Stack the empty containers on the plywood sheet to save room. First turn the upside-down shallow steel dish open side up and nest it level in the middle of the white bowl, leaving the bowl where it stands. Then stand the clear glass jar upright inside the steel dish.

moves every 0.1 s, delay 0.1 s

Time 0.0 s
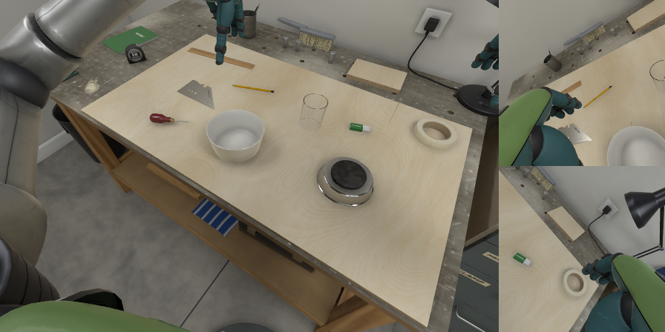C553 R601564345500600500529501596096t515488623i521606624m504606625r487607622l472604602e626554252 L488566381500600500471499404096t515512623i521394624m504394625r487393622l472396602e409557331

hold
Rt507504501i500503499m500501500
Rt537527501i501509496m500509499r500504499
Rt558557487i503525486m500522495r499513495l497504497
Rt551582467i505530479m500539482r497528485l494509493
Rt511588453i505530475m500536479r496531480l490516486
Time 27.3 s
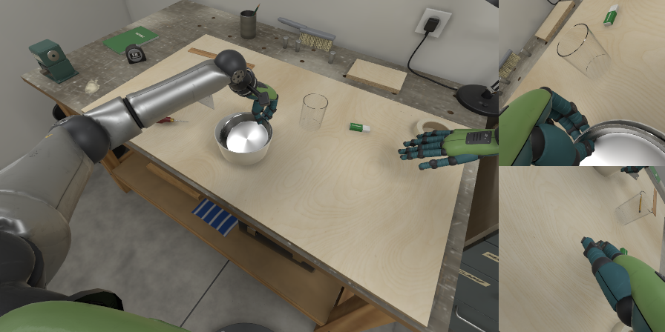C553 R619626344518598508412512547028t555604574i527643597m505651605r483645598l460622585e622577250 L507628391493600501421495439002t516462624i522443624m505446625r488449621l472446610e421585329

L498512498
hold
hold
Lt501479491i499511496m500507497r500502499
Lt500494498i499503499m500502499r500501500
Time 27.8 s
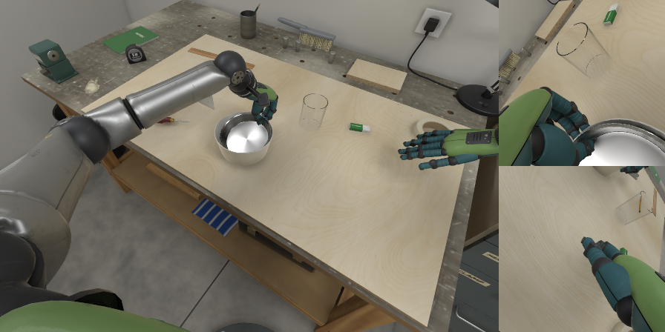C553 R619626344518598508412512547028t555604574i527643597m505651605r483645598l460622585e622577250 L506628391493600502421495439002t516461624i522443624m504446625r488449621l472446610e421585328

Lt500501500i500499500m500499500r500499500l500499500
Lt500502500i500499500m500499500r500498500l500498500
Lt500502500i501498500m500498500r500497500l500497500
Lt500503500i500498500m500498500r500497500l500497500
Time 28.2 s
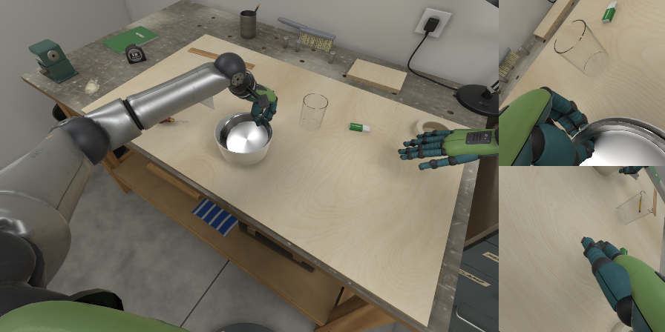C553 R619627344518598508412512547028t555604574i527643597m505651605r483645598l460622585e622577250 L506629391492600501421495439005t515462623i522441625m504444625r487447621l472445610e421585328

Lt500508501i500493500m500492500r500492500l500492500
Lt500513501i499490500m500489500r500491500l500487500
Lt500514501i499492501r500491500
Lt500511501i499497501r500492500
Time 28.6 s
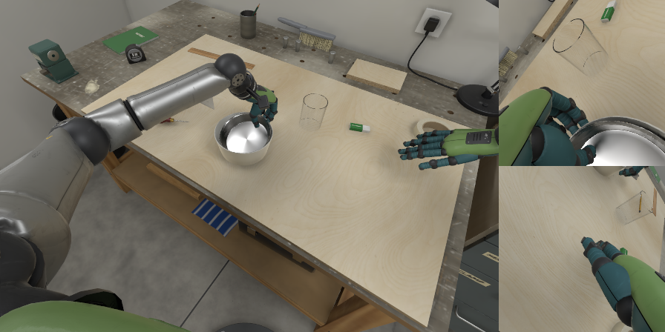C553 R619627344518598508412512547028t555604574i527643597m505651605r483645598l460622585e622577250 L506630391492600501421494439022t515471624i522432625m504435625r487439621l472434610e421586328

Lt500507500i500502500
hold
Lt500501500i500502500
Lt500496500
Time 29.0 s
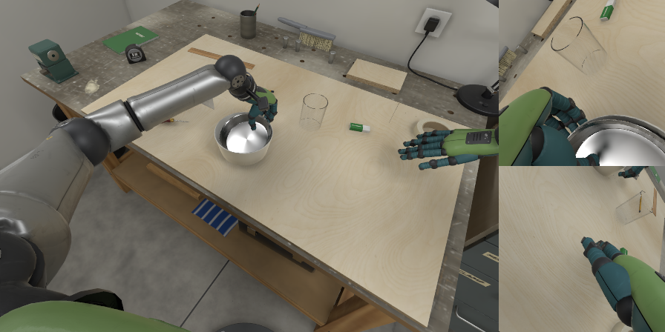C553 R619627344518598508412512547028t555604574i527643597m505651605r483645598l460622585e622577250 L506631390492600501421494439032t515480624i521433625m504433625r487433621l472430610e421586328

Lt500495500
Lt500495500
L500502500t500495500
L501504501t500495500
L501507501t500494500
L500510501
L499511500t500492499
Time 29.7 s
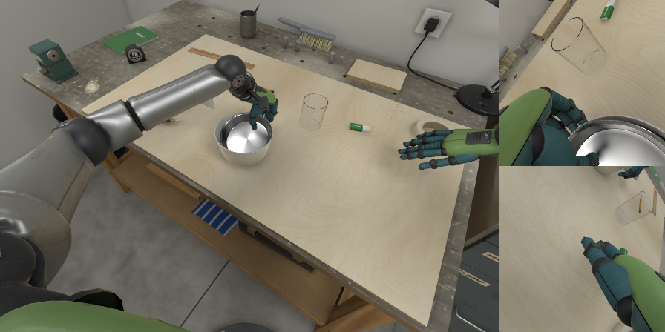C553 R619626344518598508412512547028t555604574i527643597m505651605r483645598l460622585e622577250 L506631391492600501421494438030t515478625i521433625m504433625r487433621l472430610e422586328

L499513500
Lt501491499
hold
Lt501491499
Lt501490499
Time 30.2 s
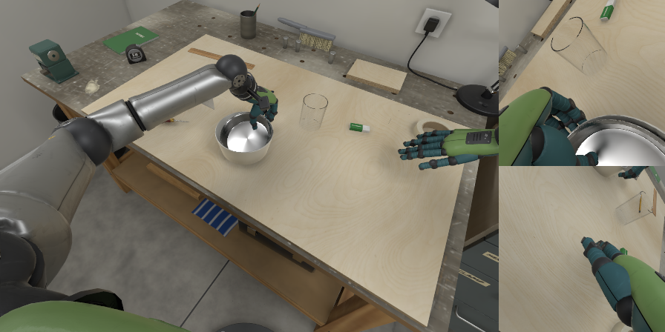C553 R619626344518598508412512547028t555604574i527643597m505651605r483645598l460622585e622577250 L506631391492600500421494439028t514476625i521433625m504433625r487433621l472430610e422586329

L499512500
L500510500
L501507500t502491498
L503502501
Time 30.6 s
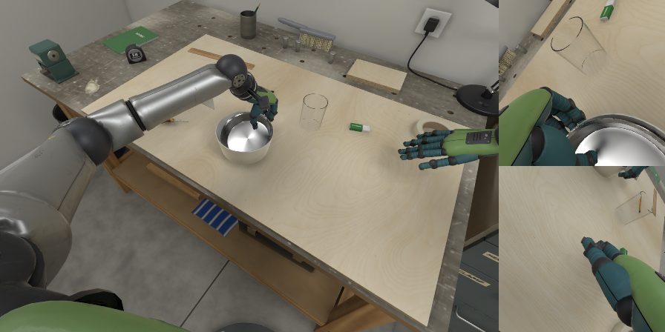C553 R619626344518598508412512547028t555604574i527643597m505651605r483645598l460622585e622577250 L506631391491600500421493439027t514474625i521433625m504433625r487433621l472430610e422586329

L505497501
L505491501t502495499
L504486501t501501500
L503484501t499506501
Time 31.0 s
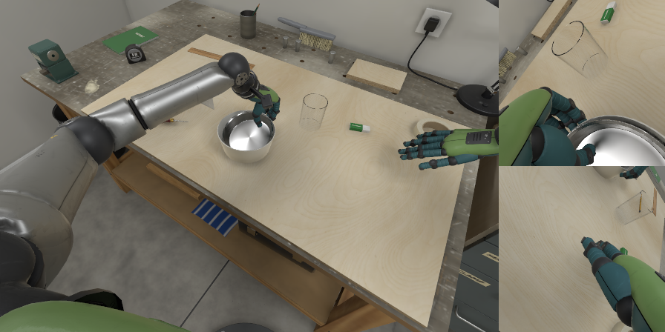C553 R619627344518598508412512547028t555604574i527643597m505651605r483645598l460622585e622577250 L508629391492600500421494439019t516466623i521433625m504433625r487433621l472430610e423585329

L502483502t499507501
L503485503
L505488504
L505492505
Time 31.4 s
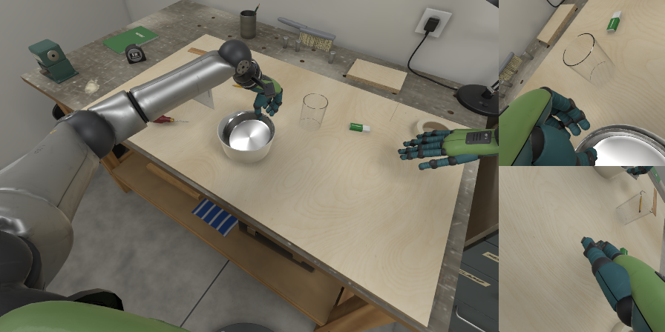C553 R619627344518598508412512547028t555604574i527643597m505651605r483645598l460622585e622577250 L509622392492600501421494439025t515472624i521433625m504433625r487433621l472430610e425583330

L504495505
hold
hold
L500500500
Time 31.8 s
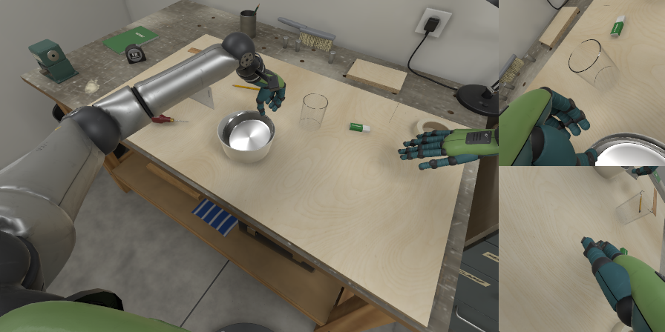C553 R619627344518598508412512547028t555604574i527643597m505651605r483645598l460622585e622577250 L511620393492600501421494439025t515473624i521433625m504433625r487433621l472430610e427582331

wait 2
L501501502
L502503504
L503505504
L503506502
L501507501
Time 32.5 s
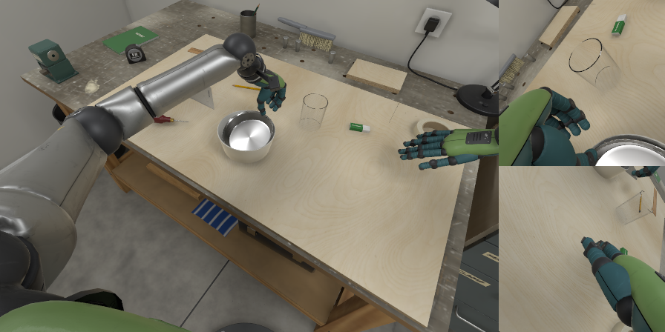C553 R619627344518598508412512547028t555604574i527643597m505651605r483645598l460622585e622577250 L512622395492600501421494439025t515473624i521433625m504433625r487433621l472430610e429583331

L500507501
L500507500
L500505500
hold
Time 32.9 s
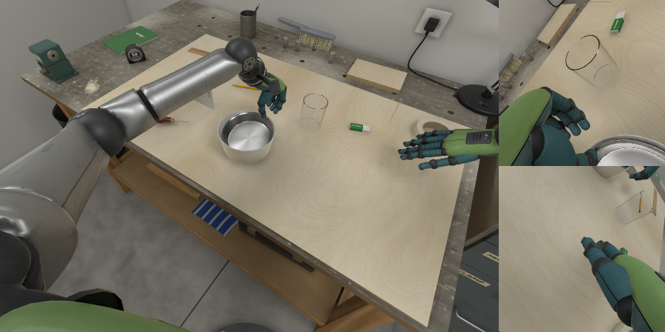C553 R619627344518598508412512547028t555604574i527643597m505651605r483645598l460622585e622577250 L512624395492600500421494439026t515473624i521433625m504433625r487433621l472430610e429583331

hold
Lt500501501
hold
hold
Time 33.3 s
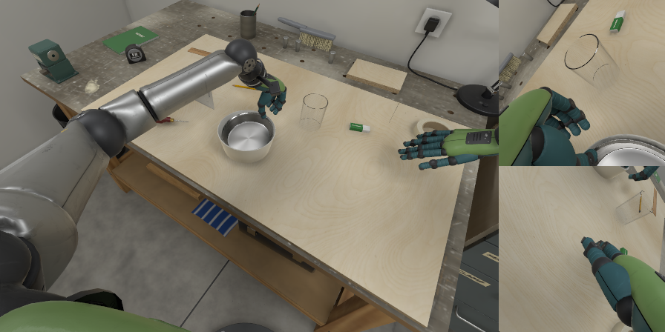C553 R619627344518598508412512547028t555604574i527643597m505651605r483645598l460622585e622577250 L512624395492600501421494439026t515474624i521433625m504433625r487433621l472430610e429584331

L500502500
L500503500t500499500
L499504499
L499505499
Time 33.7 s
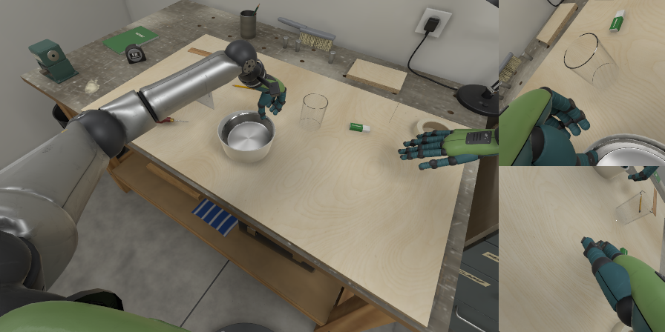C553 R619627344518598508412512547028t555604574i527643597m505651605r483645598l460622585e622577250 L512625395492600501421494439027t515475625i521433625m504433625r487433621l472430610e429584331

L499504500t500498499
L500503500
Lt500498499
hold
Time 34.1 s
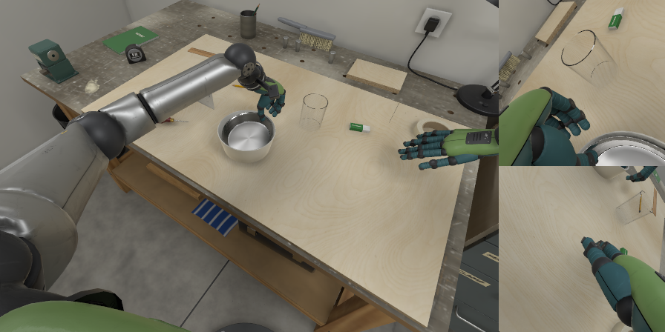C553 R619627344518598508412512547028t555604574i527643597m505651605r483645598l460622585e622577250 L511627395492600501421494439027t515475625i521433625m504433625r487433621l472430610e428585331

Lt500498500
hold
L500501500t501497500
L499503499
L497505497
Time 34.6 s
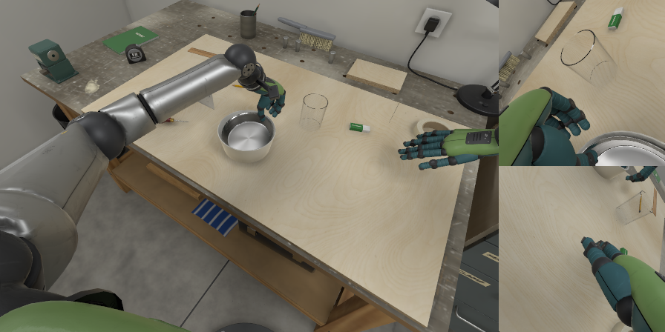C553 R619627344518598508412512547028t555604574i527643597m505651605r483645598l460622585e622577250 L512627395492600501421494439027t515474625i521433625m504433625r487433621l472430610e428585331

L496507496
L495509495
L496509496t500501500
L497508497
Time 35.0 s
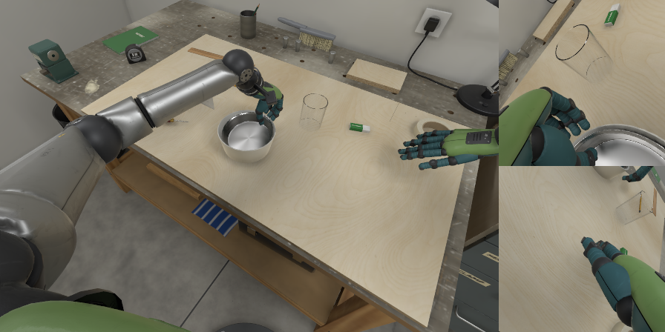C553 R619627344518598508412512547028t555604574i527643597m505651605r483645598l460622585e622577250 L510630393492600501421494439024t516472624i521433625m504433625r487433621l472430610e426586329

L498508498
L499507499t500501500
L499506500
L499505500t499500500
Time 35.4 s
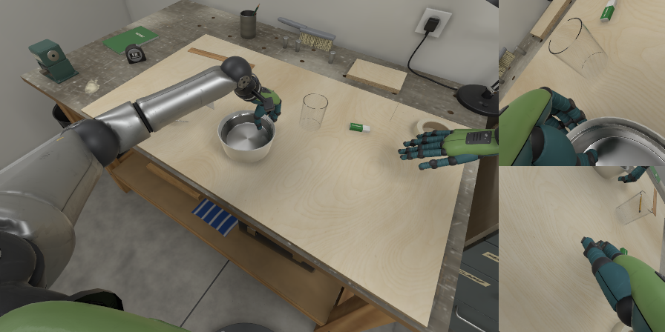C553 R619627344518598508412512547028t555604574i527643597m505651605r483645598l460622585e622577250 L509633392492600501421494439026t515474624i521433625m504433625r487433621l472430610e425587328

hold
Lt499499500
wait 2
L500502500t499505500i500494500m500495500r500494500l500495500
L499499501t499506500
L497496503t499507500
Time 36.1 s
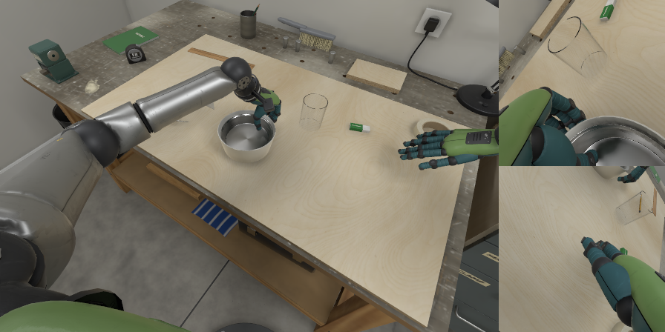C553 R619627344518598508412512547028t555604574i527643597m505651605r483645598l460622585e622577250 L509633392492600500421494439028t515474624i521432625m504432625r487431621l472429610e425587328

L495494505
L493496508t501500500
L491499510
L492502509
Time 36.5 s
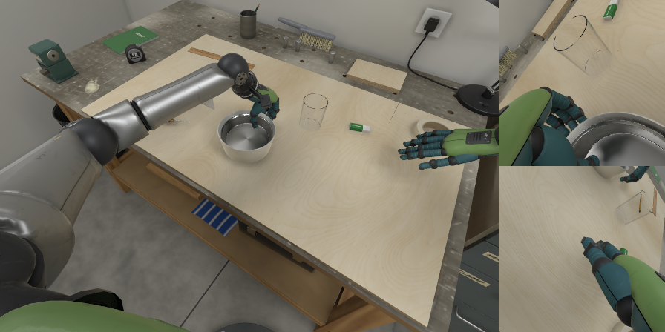C553 R619627344518598508412512547028t555604574i527643597m505651605r483645598l460622585e622577250 L507632394492600501421494439038t514481624i521427625m504428625r487427621l472425610e424586329

L495504505t500499500
L499506502
L500507501
L500506500
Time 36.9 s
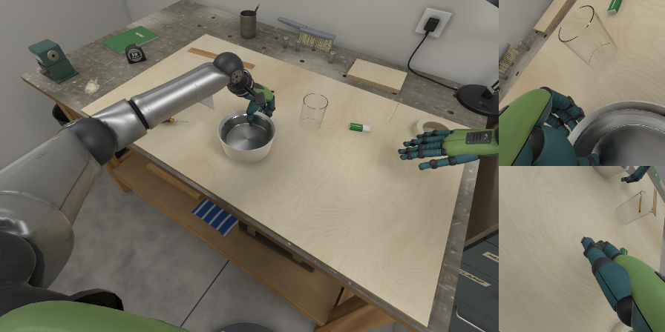C553 R619627344518598508412512547028t555604574i527643597m505651605r483645598l460622585e622577250 L505633396492600501421494439037t515479624i521427625m504428625r487427621l472425610e424587328

L500507499
hold
Lt500498500
hold
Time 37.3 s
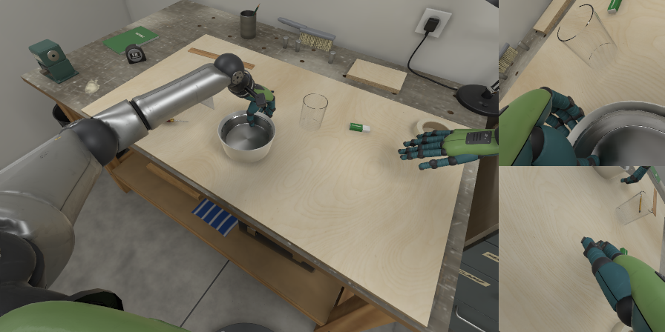C553 R619626344518598508412512547028t555604574i527643597m505651605r483645598l460622585e622577250 L505633397492600500421494438038t515480624i521427625m504428625r487427621l472425610e425587329

hold
L499504500t501497500
L499501500
L499496499500501499500
L500492498500503498500t500497500
L502491496500506496500t500499500e493496500
L504493493500510494500t500501500
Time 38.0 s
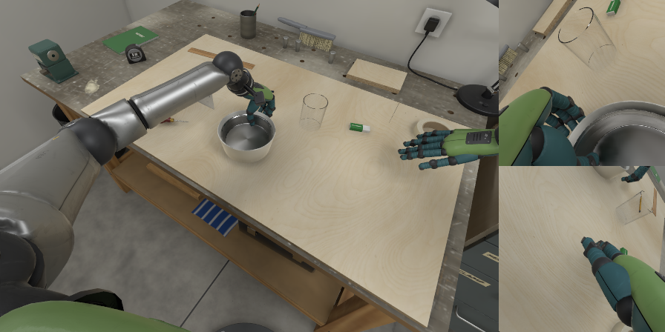C553 R619627344518598508412512547028t555604574i527643597m505651605r483645598l460622585e622577250 L505632396493600500420494440035t515478624i521427625m504428625r487427621l472425610e424586328

L506496489499514495500
L509499485499516497500
L513500483500517499500
L513499482500517499500
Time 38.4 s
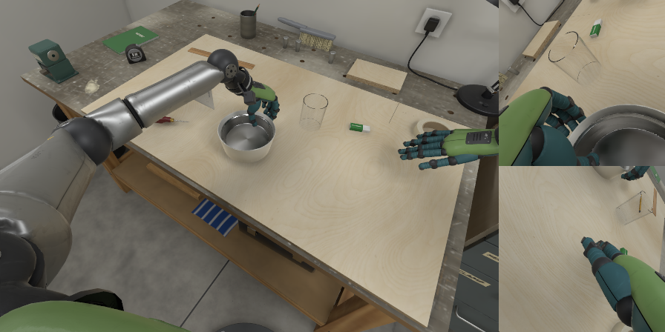C553 R619627344518598508412512547028t555604574i527643597m505651605r483645598l460622585e622577250 L508630391500600500409500459036t515478624i521427625m504428625r487427621l472425610e423586328

L510499481500517500500
L506500480500517500500
L504500481499516500500
L501500482499515500500
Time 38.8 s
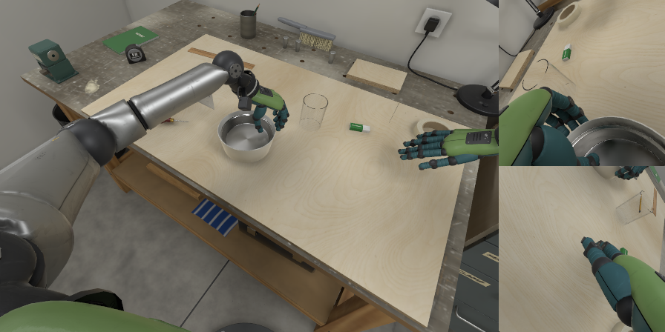C553 R619627344518598508412512547028t555604574i527643597m505651605r483645598l460622585e622577250 L512630383500600501402500481036t515479624i521427625m504428625r487427621l472425610e424587328

L497500487500511500500
L494501492500507500500
L491501497
L490500499
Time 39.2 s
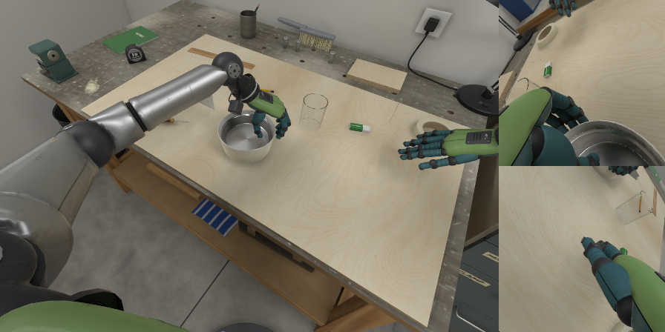C553 R619627344518598508412512547028t555604574i527643597m505651605r483645598l460622585e622577250 L511630378500600500400500498036t515479624i521427625m504428625r487427621l472425610e423587328

L489500500
L489500500
L489500501
L489500500
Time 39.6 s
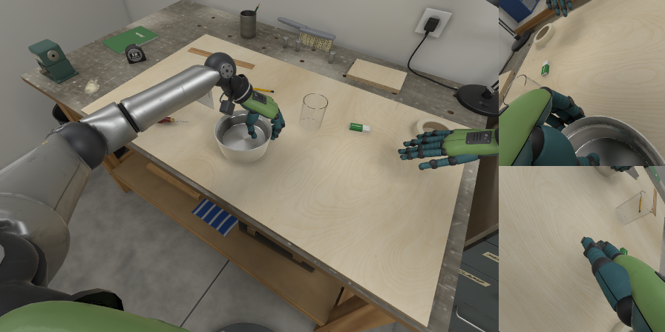C553 R619627344518598508412512547028t555604574i527643597m505651605r483645598l460622585e622577250 L507630377500600500400500499037t515479624i521427625m504427625r487426621l472425610e419587326

L491500500
L493500500
L498499500m500502500
L503497500
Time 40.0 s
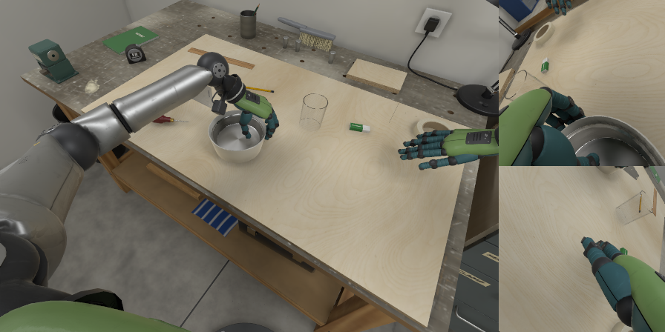C553 R619627344518598508412512547028t555604574i527643597m505651605r483645598l460622585e622577250 L503630377500600500400500499037t515479624i521427625m504427625r487426621l472425610e416587325

L506496500
L505497500m499500500
L503498500m500499500
hold
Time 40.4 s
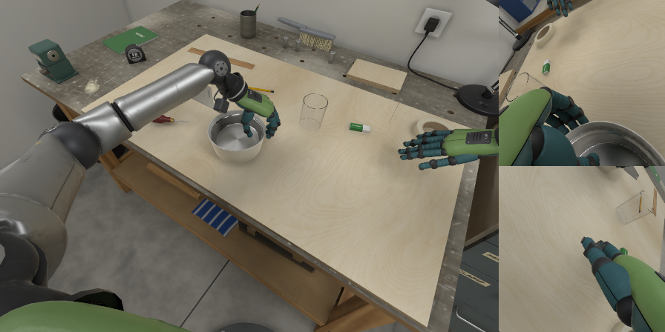C553 R619627344518598508412512547028t555604574i527643597m505651605r483645598l460622585e622577250 L505628377500600500400500499036t515479624i521427625m504428625r487426621l472425610e417587326

hold
hold
L500496500t500506500i500495500m500494500r500495500l500494500
L500490500t500512500i500489500m500489500r500489500l500488500
L500481500t500516500i500485500m500484500r500485500l501485499
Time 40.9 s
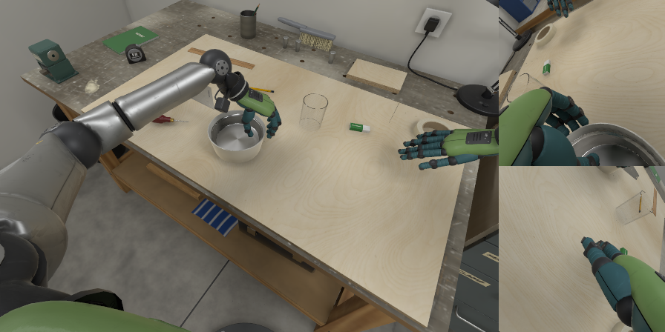C553 R619627344518598508412512547028t555604574i527643597m505651605r483645598l460622585e622577250 L505628377500600500400500499038t515479624i521426625m504426625r487426621l472424610e418586326

L502474501t500518500i500483500m500483500r500483500l501485497e500487506
L509472505500498500500t500518500i500486500m500482500r500483500l500487495
L518473510500496500500t500517499i500486500m500482500r500486500l500488494
L529478516500493500500t500512498i500490499l499490495
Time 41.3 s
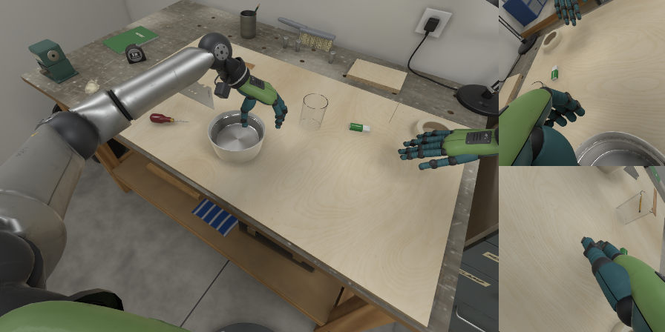C553 R619627344518598508412512547028t555604574i527643597m505651605r483645598l460622585e622577250 L507618378500600500400500497079t515500625i521407626m504406626r487405622l473405607e418582329

L538482520500490500500i500493499r500494500l500494497
L543485522500489500500i500497499r500495500l499495497
L544488523500489500500
L542494523500491500500i500497499
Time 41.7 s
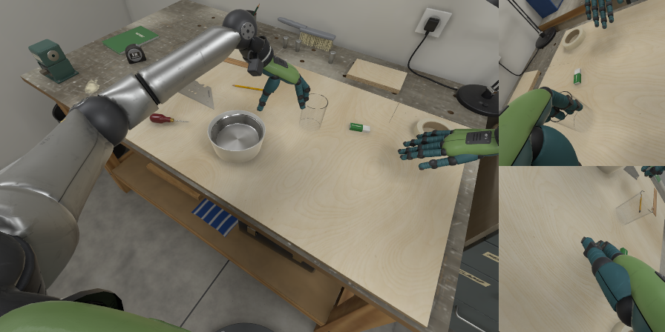C553 R619627344518598508412512547028t555604574i527643597m505651605r483645598l460622585e622577250 L522609386500600500401500484096t515512623i521397625m504394626r487395622l472397603e434578334

L541500522501493500500
L535508519501495500500
L530512515501497500500
L521512511501498500500
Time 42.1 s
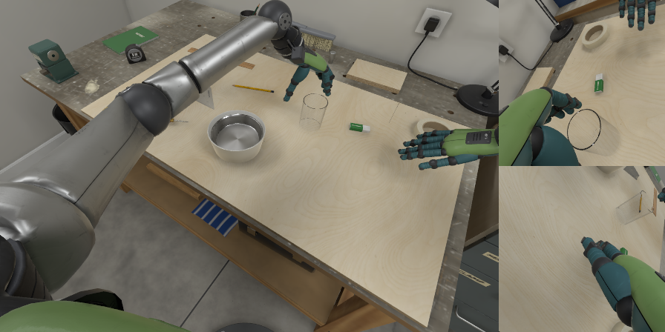C553 R619627344518598508412512547028t555604574i527643597m505651605r483645598l460622585e622577250 L539609396500600499404500473096t515512623i521394624m504394626r487393622l473399604e454574337

L513508508
L506504504
hold
L500501500
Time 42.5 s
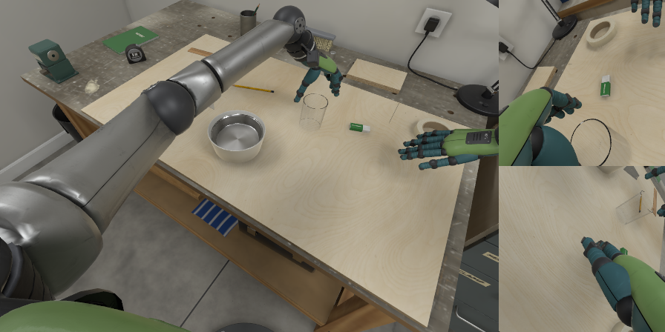C553 R619627344518598508412512547028t555604574i527643597m505651605r483645598l460622585e622577250 L545612399500600499404500472096t515512623i521394624m504394626r487393622l473399604e463572336

hold
hold
L500502501
L501506502
L502512503
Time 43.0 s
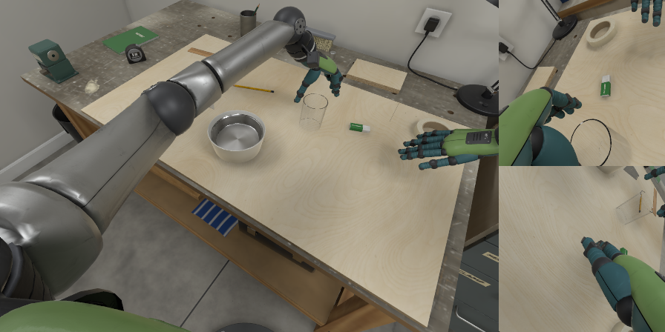C553 R619627344518598508412512547028t555604574i527643597m505651605r483645598l460622585e622577250 L545613400500600500404500472096t515512623i521394624m504394626r487393622l473399604e463573336

L502517504
L501520504
L501520502
L500518500
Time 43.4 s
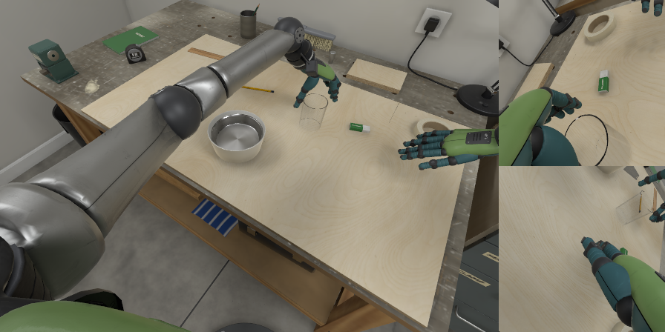C553 R619627344518598508412512547028t555604574i527643597m505651605r483645598l460622585e622577250 L546621401500600500404500472096t515512623i521394624m504394626r487393622l473398604e467575335

L500514500
L500507500
L500502500
hold
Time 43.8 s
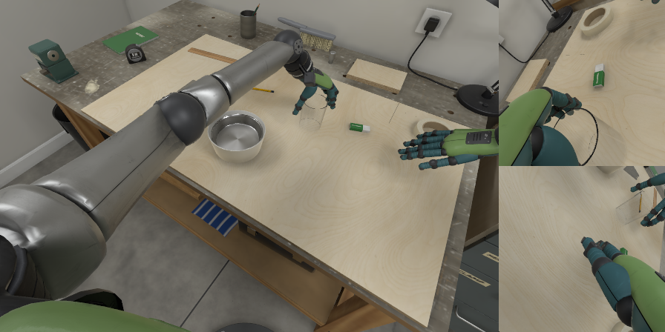C553 R619627344518598508412512547028t555604574i527643597m505651605r483645598l460622585e622577250 L546625401500600500404500472096t515512623i521394624m504394626r487393622l472398604e467577334

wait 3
Lt500489502i500505502m500505500r500505500l500505503
hold
Lt500491501r500505500l500505502
Lt500495500i500504500m500504500r500505500l500505502
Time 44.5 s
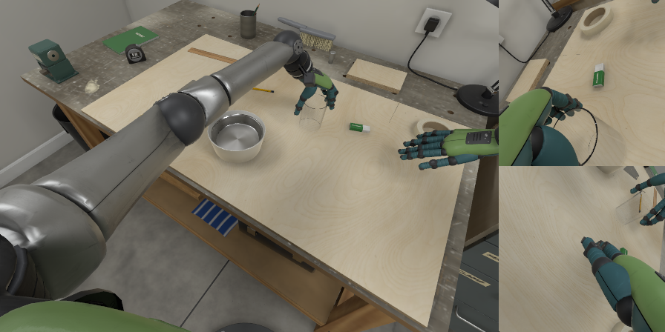C553 R619627344518598508412512547028t555604574i527643597m505651605r483645598l460622585e622577250 L546626401500600500404500472092t515505624i521398625m504397626r487397622l473403606e467577334

Lt500496500i500504500m500504500r500505500l500505502
Lt500495500m500504500r500505500l499506501
Lt500495500i500503500m500505500r500505500l499505501
Lt500495500i500503500m500505500r500505500l500503500
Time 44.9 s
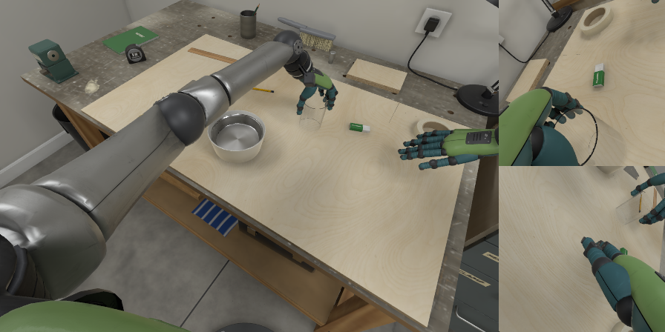C553 R619627344518598508412512547028t555604574i527643597m505651605r483645598l460622585e622577250 L546625401500600500404500472081t515498624i521403626m504402625r487403622l473411609e467577334

Lt500495500i500503500m500505500r500505500l500499499
Lt500496500i500503500m500505500r500505500l499497498
Lt500496500i500503500m500505500r500505500l499497498
Lt500501500i500503500m500505500r500505500l499496498
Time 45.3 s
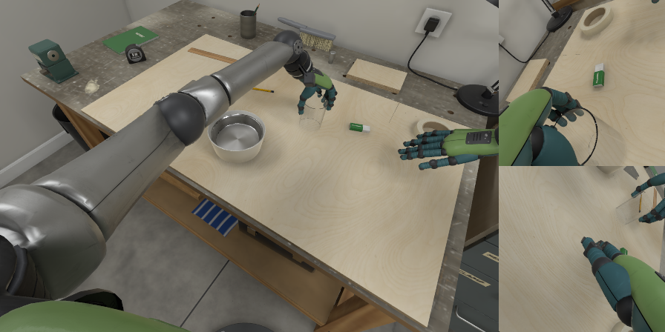C553 R619627344518598508412512547028t555604574i527643597m505651605r483645598l460622585e622577250 L546625401500600500404500472070t515493624i521407626m504409625r487410622l473417611e467577334

Li500503500m500505500r500505500l499492498
Li500503500m500500499r500505500
Li500503500m500499500r500505500
Li500503500m500499500r500505500
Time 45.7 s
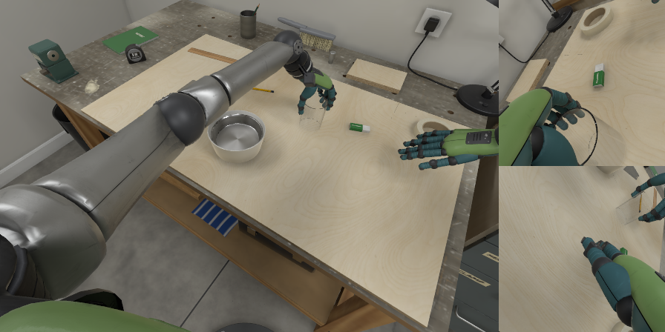C553 R619627344518598508412512547028t555604574i527643597m505651605r483645598l460622585e622577250 L546625401500600500404500472068t515494624i521411626m504412625r487415622l473412610e467577334

Li500503500r500505500
Lt500495500i500501500m500502500r500497500
Lt500483499i500506500m500504499
Lt501473497i500512500m500507499l500501500
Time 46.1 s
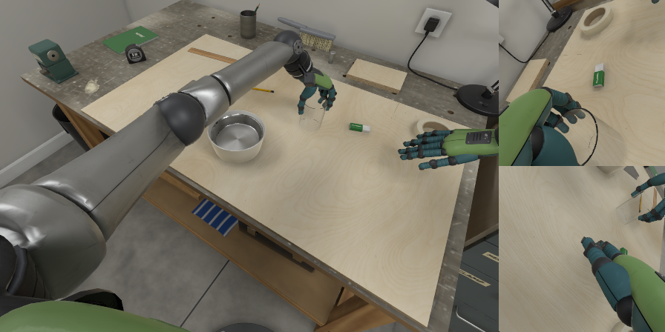C553 R619627344518598508412512547028t555604574i527643597m505651605r483645598l460622585e622577250 L546625401500600500404500472067t515493624i521412626m504412625r487418622l472410609e467577334

Lt502471496i500515499m500508499
Lt502471496i499518499m500511499r500501500l500501500
Lt502472495m500512499r500503500l500502501
hold
